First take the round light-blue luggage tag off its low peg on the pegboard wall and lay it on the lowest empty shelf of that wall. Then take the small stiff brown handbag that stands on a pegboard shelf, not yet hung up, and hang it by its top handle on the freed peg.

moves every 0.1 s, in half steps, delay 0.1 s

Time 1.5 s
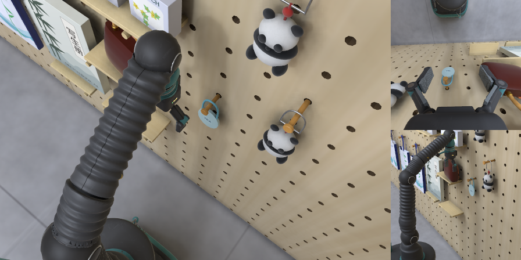C565 R490681340500600500420500560096e451673267

hold
R503502501503500498500
R507506503510500493500
R509508503515500490500
R509508503515500490500
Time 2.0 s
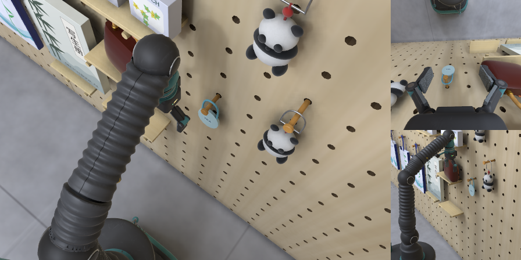C565 R490682340503600504420500560096e450672265

R508504502510500493500
hold
R500500500502500499500
hold
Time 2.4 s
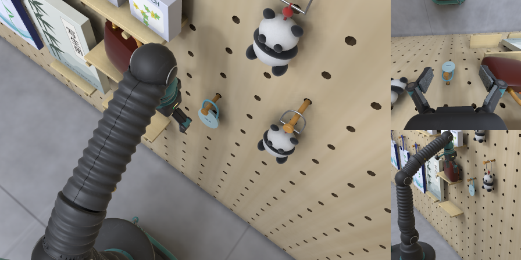C565 R492683341507599510420499560096e448672261

hold
R500502500
R500508500e500508500
R500522500e500522500
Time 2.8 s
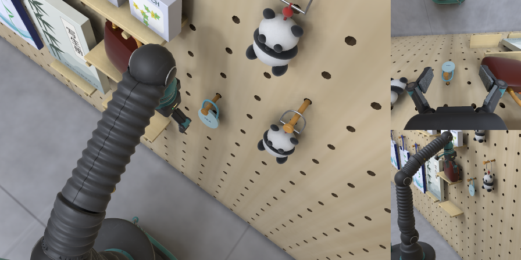C565 R492683341507599510420499560096e447672260

R500536500e500536500
R500548500e499542498
R500554500e498544497
R500552500e498544497
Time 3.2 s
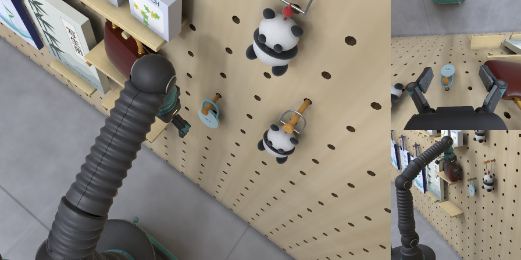C565 R492692341507599510420499560096e447679260

R500544500e500544500
R502540499e501544502
R502544499e500544500
R500544500e500544500
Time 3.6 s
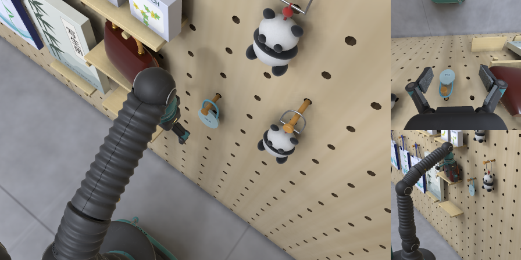C565 R492702341507599510420499560096e447688259

R500542500e501544502
R500540500e501544502
R500542500e501544502
R500538500e502544503
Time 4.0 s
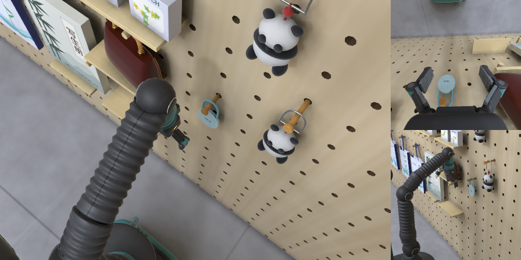C565 R492711341507599510420499560096e447697260

R500528500e503540505
R500514500e503524505
hold
hold
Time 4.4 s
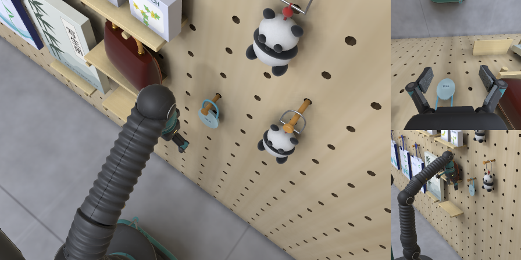C565 R492716341507599510420499560096e448705260

hold
hold
R506504501507500496500
R509508503515500490500
R515512504523500484500
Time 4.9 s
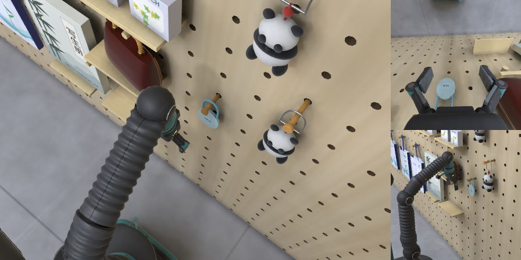C565 R492716341509599513420499560096e447705259

R519514504528498481500
R522514504532498479500
R521512503533498478500
R518512502533498478500
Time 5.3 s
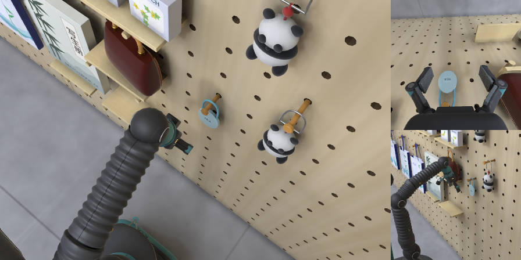C565 R496719342521592533419498559096e441705249

R518512502535498477500
R518512502535498477500
R517512501535500477500
R516512502533500478500
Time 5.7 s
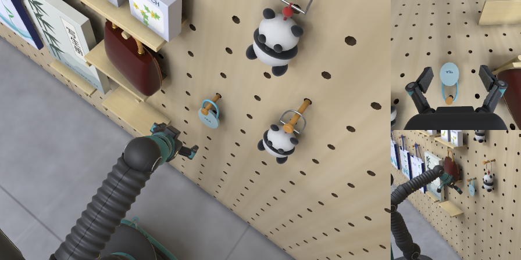C565 R500722343534577554418497557096e432708236

R516512502532500476500
R517512503534500475500
R515512504534500475500
R516512506532502476500
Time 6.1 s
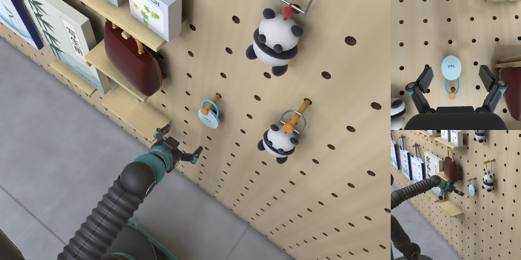C565 R504725344546556570417497556096e425712226

R519510507532502476500
R517510508532502476500
R517510508532502476500
R514510507532504476500
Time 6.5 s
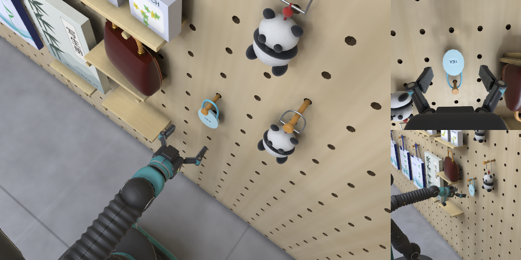C565 R507727345554530579418498557096e420715221

R513508506532506476500
R508506504529504476500
R506506501526504478500
R504504499521502484500
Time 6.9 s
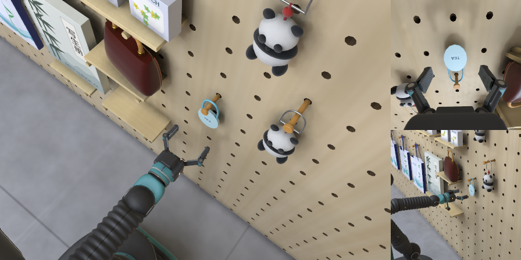C565 R509728346559506581419500559096e420716221

R502502499514502488500
R501500497508502494500
hold
hold
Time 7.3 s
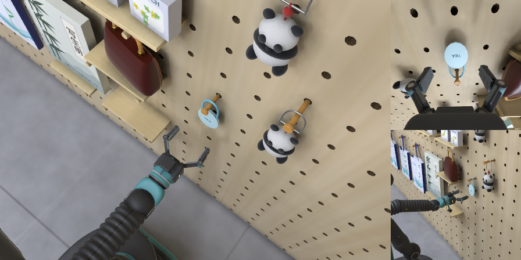C565 R510729346560491580420500560096e421715222

hold
R509496511506500494500
R519490521512502489500
R524490529519502485500
R524488532522502483500
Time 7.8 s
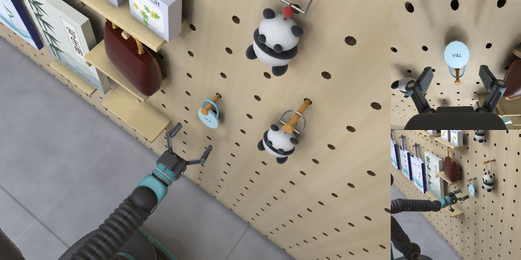C565 R512727349560484578421500561096e423713225

R524492532524500482500
R519492528524500482500
R518496527521498484500
R518500527517498489500
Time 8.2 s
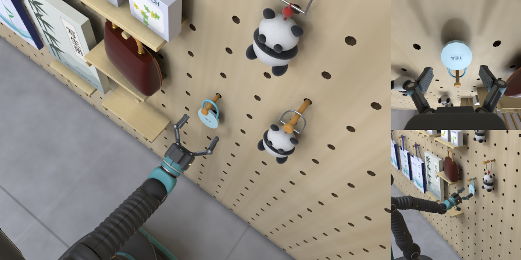C565 R517726355557464574421500561096e432708238

R518500527
R517500525503500498500
R510500515
R504502507
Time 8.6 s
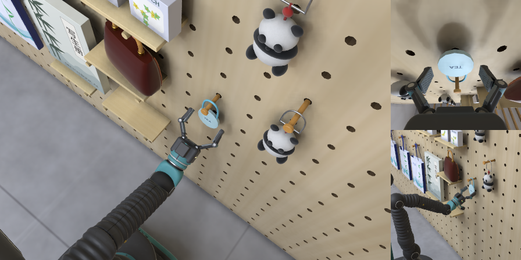C565 R520726360555458572420500560096e439706247

hold
R500500500500500500467
hold
hold
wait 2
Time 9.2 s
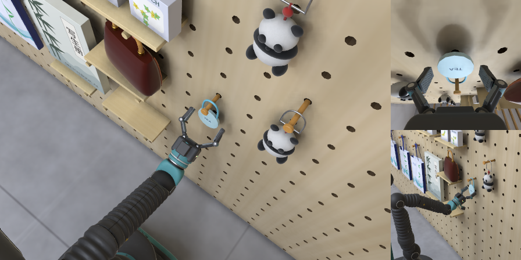C565 R520726361555458572420500560096e440706248

hold
hold
hold
hold
R500500500500500500492
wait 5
R497484495
R490470485
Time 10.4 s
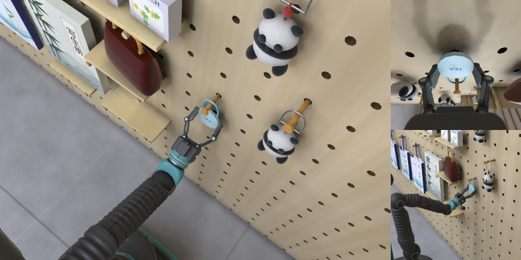C565 R520726361555458572420500560070e440706248

R474476465
R459490450499498498500
R446490452497490492500
R438486465495480489500
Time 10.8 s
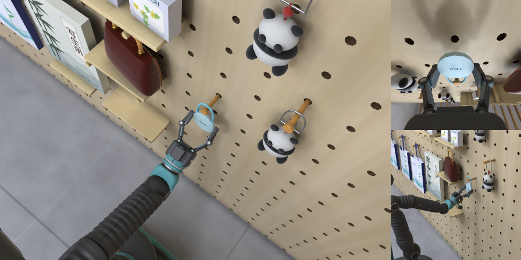C565 R517722356555458572420500560070e433707239

R433488475488472486500
R430496482483468485500
R431512486476470485500
R433524490472472487500
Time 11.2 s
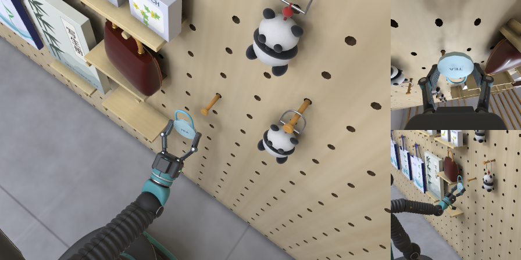C565 R502720348537459584411512545070e422712229

R438536491471474488500
R442546493467476491500
R447554497464478493500
R454558499462480494500
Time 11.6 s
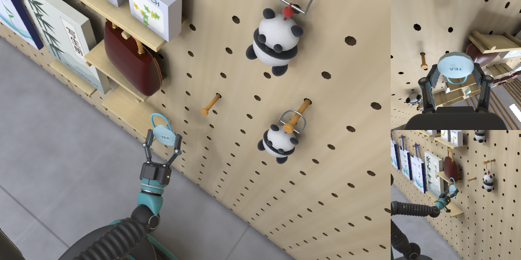C565 R488727346517476595407527524070e412717224

R459560503463482496500
R462562508464482500500
R466562513463480503500
R469562518463480503500
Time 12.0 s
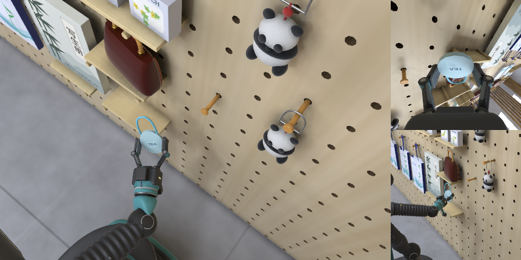C565 R479739346504501600406533504070e410719222

R471560522463480506500
R473558525464482507500
R478558529464482507500
R481558532462484508500
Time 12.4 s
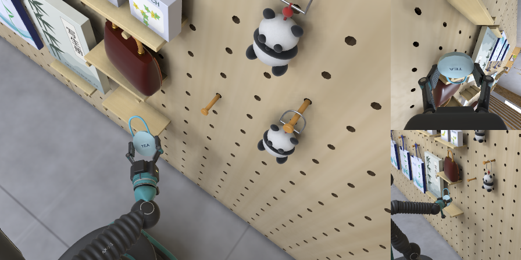C565 R474750350492524597405529485070e416715224

R481560537462486508500
R482560538462488508500
R485562539463488506500
R486562543462490504500
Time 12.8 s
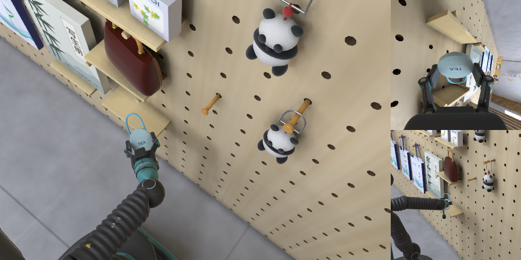C565 R469764358478550584407515467070e429710233

R487566552461492502500
R490566560464494500500
R497558567473496499500
R501546574482498498500
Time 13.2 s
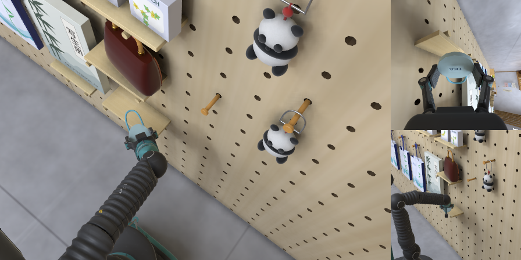C565 R466778369473571565409503459070e442705249

R505534576490500499500
R507524575
R508516562
R507510546502500499500
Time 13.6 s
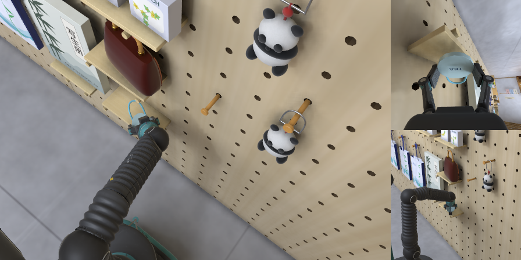C565 R467786385472577558409499458070e450705268

R504504524
hold
hold
hold
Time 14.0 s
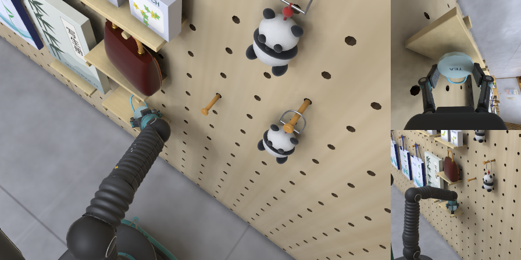C565 R468788391473577558409500458070e452706274

hold
R500510500
R500520500
R500524500
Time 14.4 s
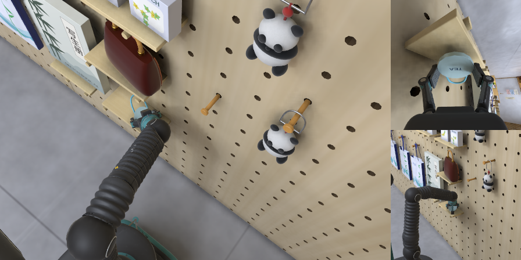C565 R468789391473577558409500458070e452706274

R500520500
R500512500
hold
hold
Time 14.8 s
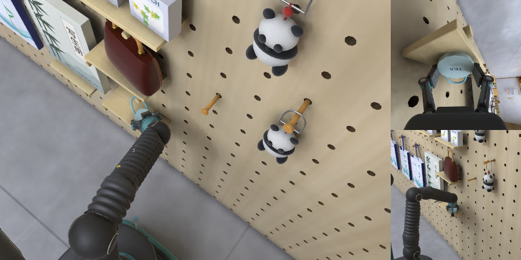C565 R468792391473577558409500458070e453706275

R502500499500500500516
hold
R500500500
hold
hold
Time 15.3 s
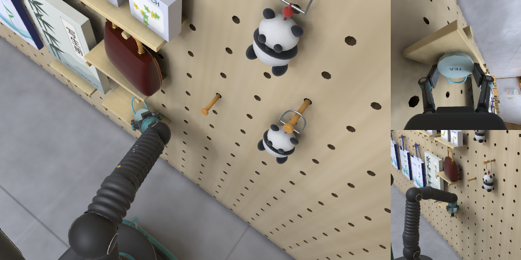C565 R468793391473577558409500458074e453706275

hold
R500498500
R501482494
R503464486
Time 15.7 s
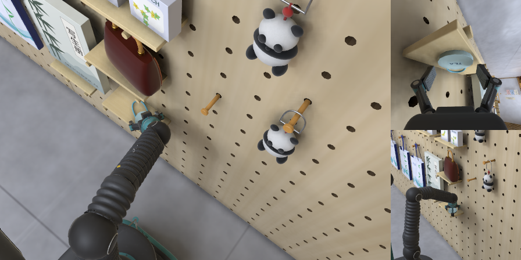C565 R468792391473577558409500458086e453706275

R499460467
R494466448
R489476433
R488484428
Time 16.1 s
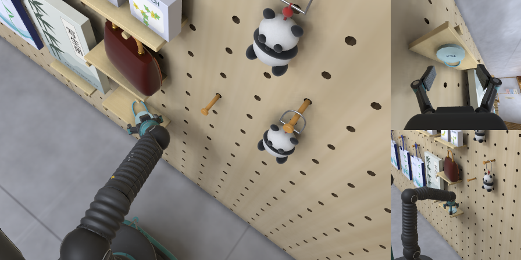C565 R468785384473576558409500458086e450705267

R491490439
R493494457
R494498477
hold
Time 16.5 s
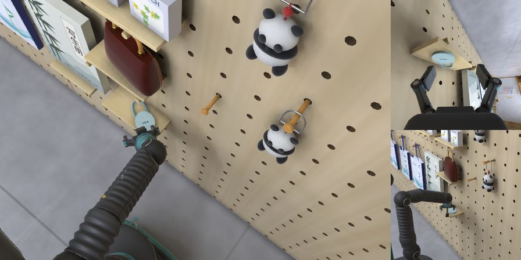C565 R466783372473576559409500458086e445705255

hold
hold
R497476492504504499497
R494450484512510499493
R489422476517514501500
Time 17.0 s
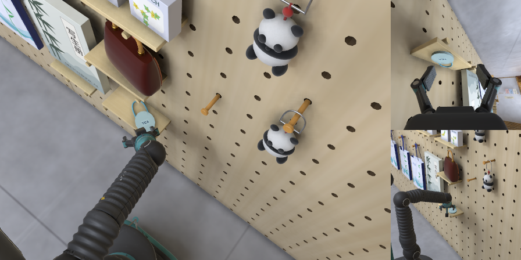C565 R465781371474576559409501459086e444705252

R487408470523516502488
R486394464526518502500
R489390462527518501495
R493388464527518501500
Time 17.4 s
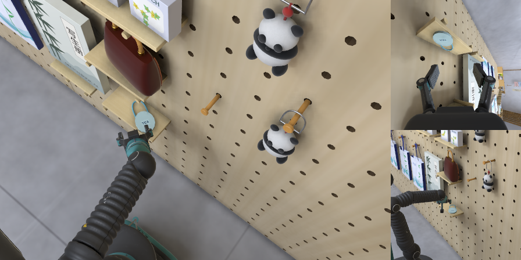C565 R463763364481566573405505470074e436708235

R497390466528518503496
R503388472530518502500
R506386477530518502495
R510384486530516502500
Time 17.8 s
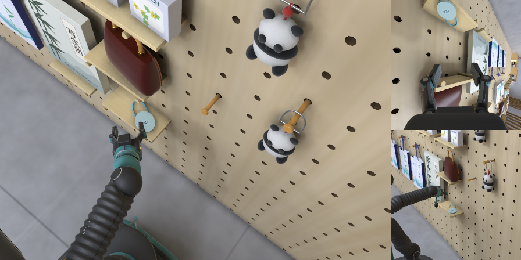C565 R462739357491549587402509484065e429714218

R514384493529516500496
R518384502529514500500
R518384512530514502495
R520386523530512502500
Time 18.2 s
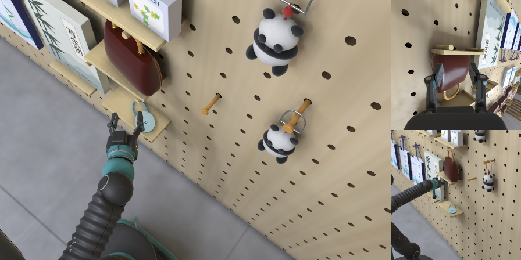C565 R464718355500532595401510496055e427717213

R523390530529512500496
R523398535527510501500
R520408537526508502500
R516430530520506501500
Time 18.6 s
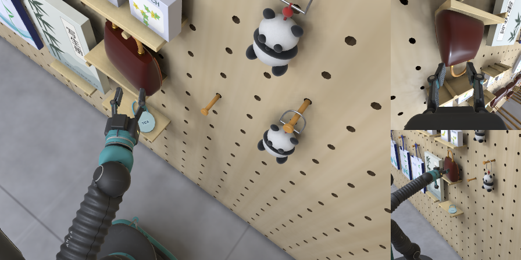C565 R469691361509510599401509508046e431714218

R511452524513506501500
R505474511508504502500
hold
hold
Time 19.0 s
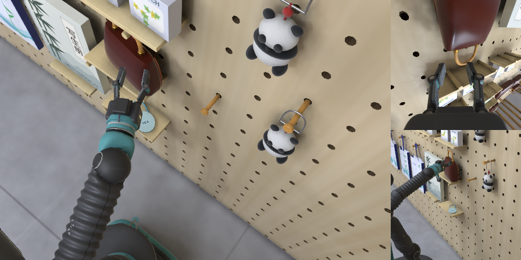C565 R472680366513501599401506513046e434712222

hold
hold
R502500525500500500496
R504498550500500500494
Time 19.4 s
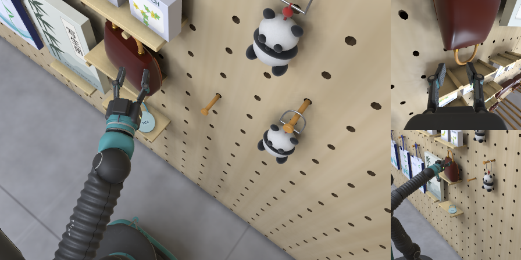C565 R472680366513500599401506513046e434712222

R506500563
R506498559
R504498553
R504498545
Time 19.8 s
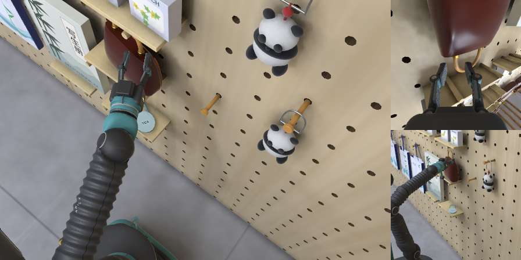C565 R473680378513500599401506513040e438709231

R505500540
R504500535
R502500521
hold
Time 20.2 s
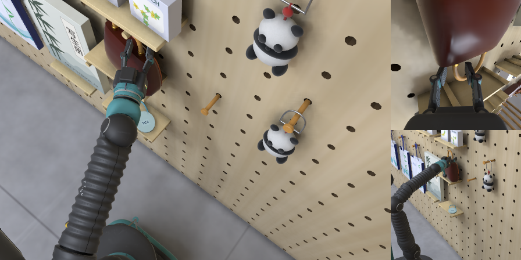C565 R474680386513500599401506513040e441707239

hold
R500500500500500500460
hold
hold
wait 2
